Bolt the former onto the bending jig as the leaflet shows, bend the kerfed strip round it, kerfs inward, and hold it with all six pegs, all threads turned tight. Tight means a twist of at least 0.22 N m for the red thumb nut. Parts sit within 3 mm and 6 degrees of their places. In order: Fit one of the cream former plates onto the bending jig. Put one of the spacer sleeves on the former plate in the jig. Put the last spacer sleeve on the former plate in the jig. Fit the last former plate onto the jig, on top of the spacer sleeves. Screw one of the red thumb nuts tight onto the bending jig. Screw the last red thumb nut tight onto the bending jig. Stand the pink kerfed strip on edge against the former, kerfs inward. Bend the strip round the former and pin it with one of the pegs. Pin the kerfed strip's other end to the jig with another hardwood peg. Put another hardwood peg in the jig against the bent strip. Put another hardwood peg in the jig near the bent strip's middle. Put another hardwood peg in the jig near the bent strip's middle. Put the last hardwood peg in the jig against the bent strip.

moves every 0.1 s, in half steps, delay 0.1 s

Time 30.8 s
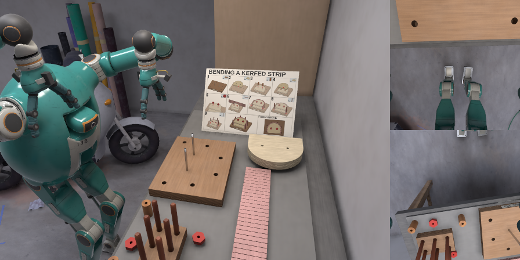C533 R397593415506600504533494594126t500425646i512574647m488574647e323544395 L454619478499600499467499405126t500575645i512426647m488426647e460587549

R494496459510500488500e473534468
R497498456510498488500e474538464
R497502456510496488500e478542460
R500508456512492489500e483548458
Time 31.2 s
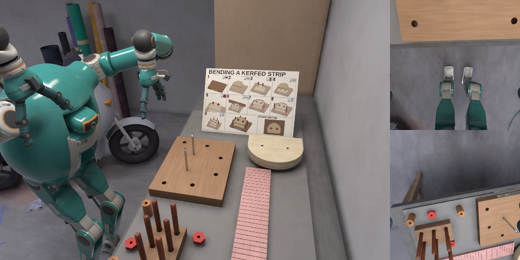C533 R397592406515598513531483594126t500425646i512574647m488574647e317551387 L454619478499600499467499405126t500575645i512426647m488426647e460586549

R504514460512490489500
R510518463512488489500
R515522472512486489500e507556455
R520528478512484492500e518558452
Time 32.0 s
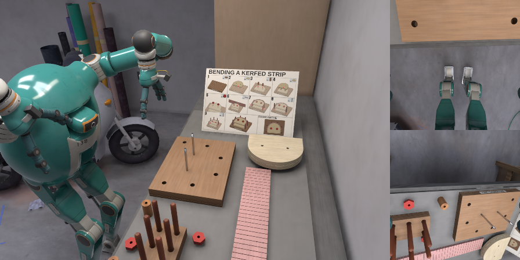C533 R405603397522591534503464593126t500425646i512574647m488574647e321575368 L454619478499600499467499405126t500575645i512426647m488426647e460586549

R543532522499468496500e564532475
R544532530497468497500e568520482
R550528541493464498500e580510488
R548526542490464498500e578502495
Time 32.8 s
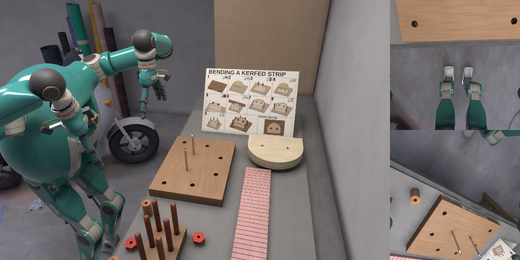C533 R423615412506594532457473586126t500425646i512574647m488574647e351581363 L454619478499600499467499405126t500575645i512426647m488426647e460586549

R525510535480474499500e553470521
R522510529480476499500e547468524
R519504523480478499500e540466525
R516506520482480501500e535468525
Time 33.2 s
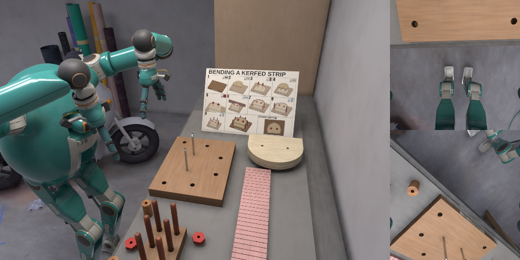C533 R428617418501598518440486579126t500425646i512574647m488574647e363574367 L454619478499600499467499405126t500575645i512426647m488426647e460586549

R514500517483484500500e526466525 L500498500
R510502513483486500500e523474522
R508498509486488500500e516478517
R507502504489492500500e514484515
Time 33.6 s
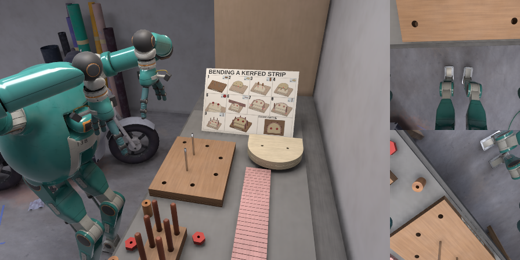C533 R431617421500600505431496572126t500425646i512574647m488574647e370568373 L454619478499600499467499405126t500575645i512426647m488426647e460586549

R506500503492494500500e508486512
R503498503
R501500501499498499500
hold
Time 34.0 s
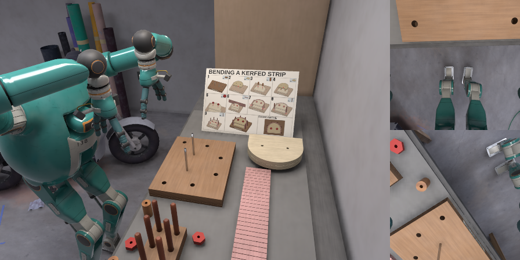C533 R432617422500600500428500569126t500425646i512574647m488574647e372565375 L454619478499600499467499405126t500575645i512426647m488426647e460586549

R500500500500500500500
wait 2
B503502498
B510505494
B520510489
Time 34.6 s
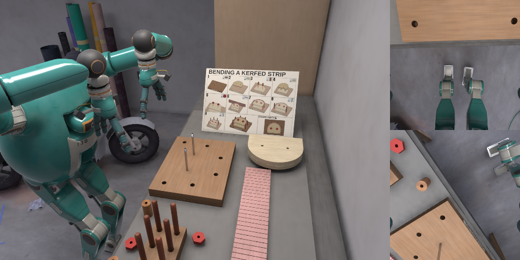C533 R432617422500600500428500569126t500425646i512574647m488574647e372565375 L454619478500600499467499406126t500575645i512426647m488426647e460586549

B531516483
B540520478
B547523474
B553526471
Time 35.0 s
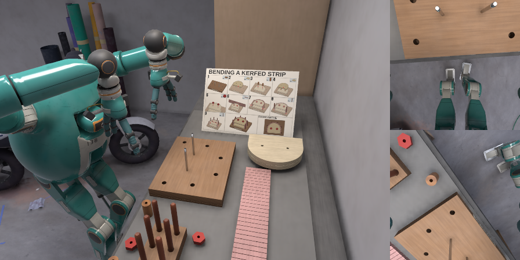C533 R442617420500600500431500573126t500425646i512574647m488574647e380565376 L467619475500600499463499407126t500575645i512426647m488426647e476586545

B556528469
R503500500 B558529468
B558528468
B556527469
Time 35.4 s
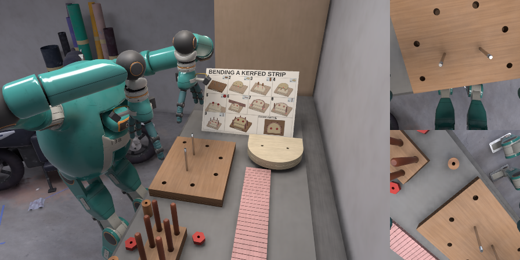C533 R461617414500600500438500579126t500425646i512574647m488574647e395565376 L491619467499600500454499411126t500575645i512426647m488426647e507586536

B552525471
B546523474
B538519478
B530515483
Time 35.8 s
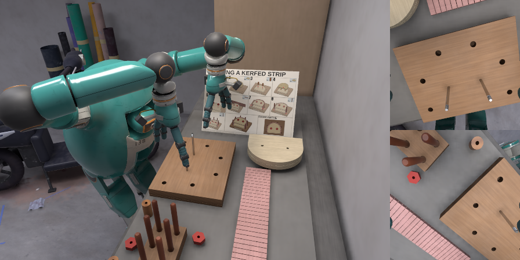C533 R479617407500600500446500584126t500425646i512574647m488574647e410565375 L514619456499600500446499416126t500575645i512426647m488426647e535586524

B520510489
B510505494
hold
hold
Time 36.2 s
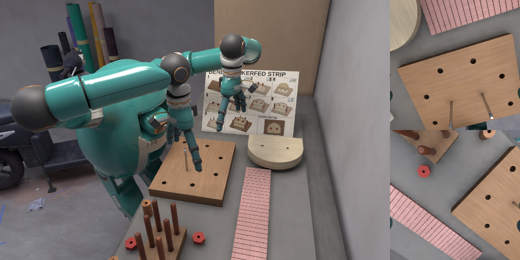C533 R486617403500600500449500586126t500425646i512574647m488574647e416565374 L523619451499600500443499418126t500575645i512426647m488426647e547586518

hold
hold
hold
hold
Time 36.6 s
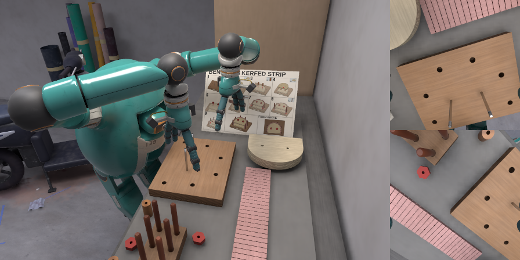C533 R485617403500600500449500586126t500425646i512574647m488574647e415565374 L522619452499600500443499418126t500575645i512426647m488426647e546586518

hold
R511510514t500505500i500495500m500495500 L517508509500492500500t500495500i500505500m500505500e504492518
R527520529501500499500t500512500i500488500m500488500 L540518520500484500500t500488500i500512500m500512500e507486540
R543530545t500511500i500489500m500489500 L561524530499478499500t500488500i500512500m500512500e508480558
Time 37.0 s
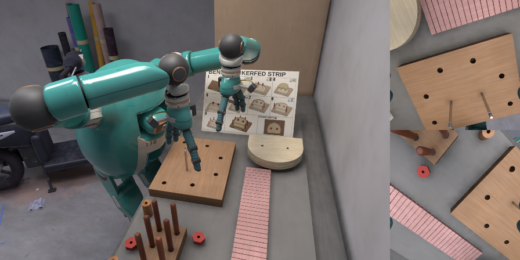C533 R486618404500600500449500586126t500426646i512572647m488572647e417565375 L523619452499600500445499416126t500574646i512428647m488428647e547586519

R551536557500500497500t500510499i500490499m500490499 L575528536500474497500t500490500i500511500m500511500e510490563
R556544565502500496500t500507500i500489500m500489500 L584534542500470497500t500493500i500511500m500511500e511510558
R560546567t500506500i500489500m500489500 L588538543500466497500t500495500i500511500m500511500e511520555
R563544567502500496500t500505500i500495500m500495500 L589536542500466497500t500495500i500511500m500511500e508520553
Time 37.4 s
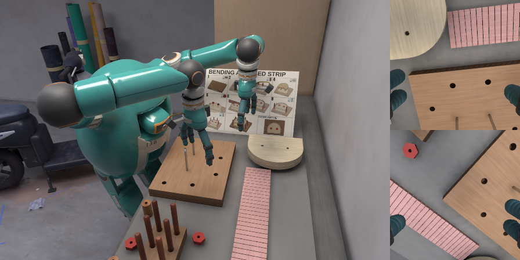C533 R497626416502600501449500586099t500440646i512557647m488557647e430565378 L539626460501600500462500407100t500560646i512443647m488443647e549585532

R562546568502500496500t500506500i500496500m500496500 L589540542499466499500t500494500i500511500m500511500e506518547
R559544568502500496500t500501500i500499500m500499500 L589536542500466497500t500492500i500511500m500511500
R559544568502500496500t500505501i500491500m500491500 L589536542500466497500t500491500i500511500m500511500
R562546568503498494500t500503500i500498500m500498500 L589538542500466497500t500491500i500505500m500505500
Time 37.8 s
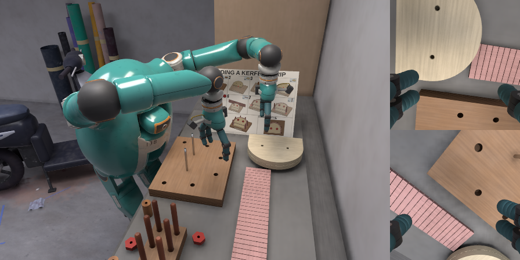C533 R510636432504600502449500586087t500446646i512551647m488551647e447568386 L559634469502600500488500401079t500552646i512457647m488457647e550588543

R562546568t500504500i500498500m500498500 L591536544500466497500t500491500i500505500m500505500
R562544568502500496500t500501499i500503500m500503500 L589538542500466497500t500492500
R562544568502500496500 L587536542500468497500t500501500i500502500m500502500
R562546568503500494500 L581534539500470497500t500496499i500506499m500506499
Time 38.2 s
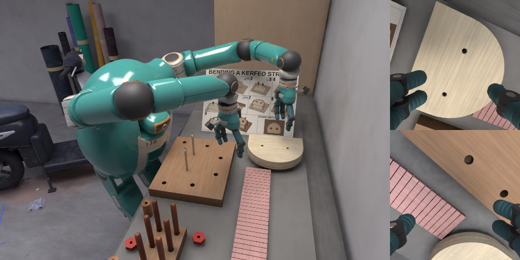C533 R524646447507600504448500586080t500450646i512547647m488547647e463574397 L579642478503600501514500401061t500541646i512464647m488464647e551593548

R560546567 L571528535500472497500i500501500m500501500
R554540559502500496500 L554522526500480497500
R548534551 L535516517500486497500t500497500i500498500m500498500
R537526539502500496500 L517508509
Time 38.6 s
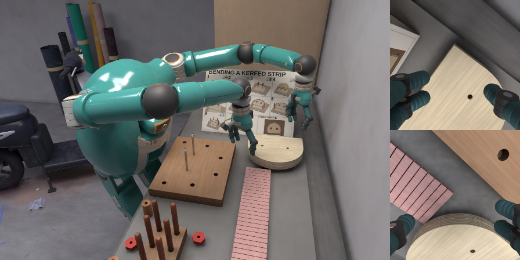C533 R536656462509599505448500586082t500450645i512549647m488549647e475582411 L595649486504600501534500406055t500538645i512466647m488466647e551596548

R525518529
R512508513500500497500
hold
R500500500
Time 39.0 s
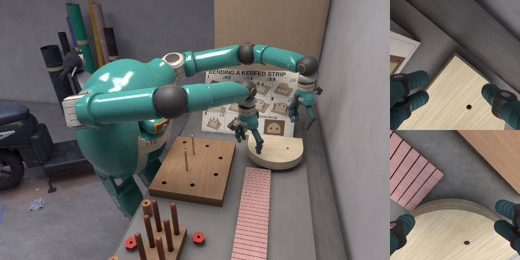C533 R542660469510599506448500586082t500450645i512549647m488549647e479586418 L597650487505600502537500407054t500536645i512465647m488465647e551596547

hold
hold
L501500499e497480500
Le496466496
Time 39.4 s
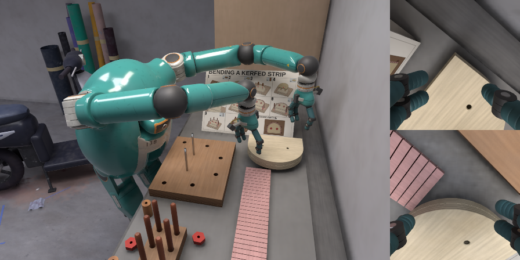C533 R542660469511599506448501586082t500450645i512549647m488549647e479586418 L597650487505600502536500407054t500536645i512465647m488465647e551596547

Le494464497
L500498500e493462496
Le493468496
Le492466494
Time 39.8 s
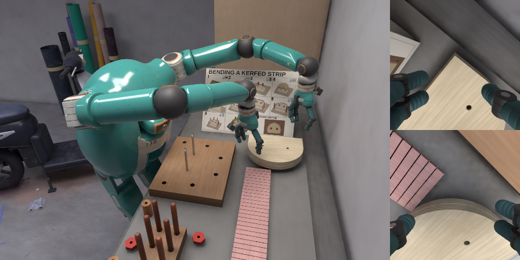C533 R542660469511599506448501586082t500450645i512549647m488549647e479586418 L597650487505600502536500407054t500536645i512465647m488465647e550589546

Le492468491
Le490466490
Le490466487
L500500500e491466484
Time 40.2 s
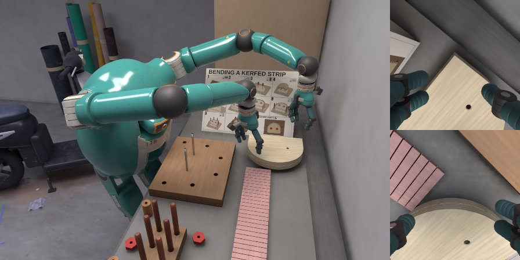C533 R542660469511599506448501586082t500450645i512549647m488549647e479586418 L597650487505600502536500407054t500536645i512465647m488465647e548582545

Le491470484
Le489470486
Le488468481
Le486468480
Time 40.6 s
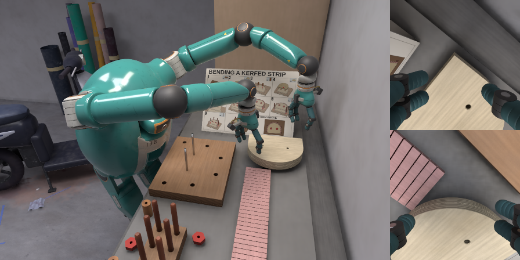C533 R542660469511599506448501586082t500450645i512549647m488549647e479586418 L597650487505600502536500407054t500536645i512465647m488465647e546574541

Le491476481
hold
hold
hold
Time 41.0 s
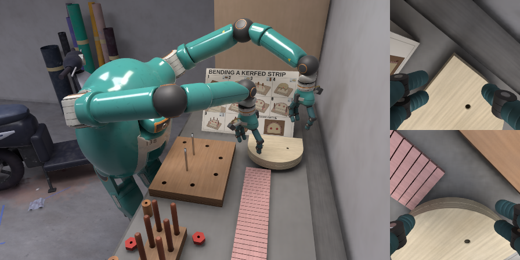C533 R542660469511599506448501586082t500450645i512549647m488549647e478586419 L597650487505600502537500407054t500536645i512465647m488465647e544570538

hold
hold
R501516501 L501516501
R504532504 L506536503e511524506
R504544504e508524506 L508554503e520542509
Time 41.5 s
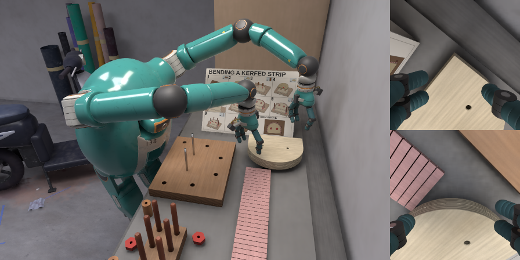C533 R542662469511599506448501586082t500450645i512549647m488549647e479586419 L597651487505600502537500407054t500536645i512465647m488465647e544571538

R503546503e507522507 L511562503e518546505
R504534502 L513556502
R499534501 L504562502
R500516500 L503546500
